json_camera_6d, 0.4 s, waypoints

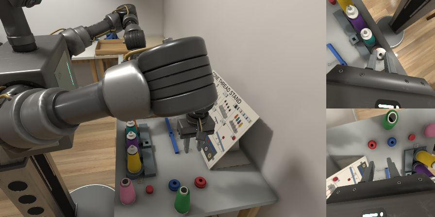R 103 137 665, -1 82 57, -98 12 -18, 36. L -158 -24 891, -24 94 23, -82 -33 46, 21. Base. Camera 675, 1 -82 -57
{"right": {"position": [0.103, 0.137, 0.665], "rotation": [0.215, 0.558, -0.802, -0.977, 0.118, -0.180], "gripper": 0.036}, "left": {"position": [-0.158, -0.024, 0.891], "rotation": [-0.512, 0.076, -0.856, -0.823, -0.327, 0.464], "gripper": 0.021}, "base": [0.000, 0.000, 0.000]}

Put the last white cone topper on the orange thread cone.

{"right": {"position": [0.103, 0.138, 0.665], "rotation": [0.215, 0.558, -0.801, -0.977, 0.118, -0.180], "gripper": 0.036}, "left": {"position": [-0.157, -0.020, 0.894], "rotation": [-0.511, 0.077, -0.856, -0.824, -0.328, 0.463], "gripper": 0.000}, "base": [0.000, 0.000, 0.000]}
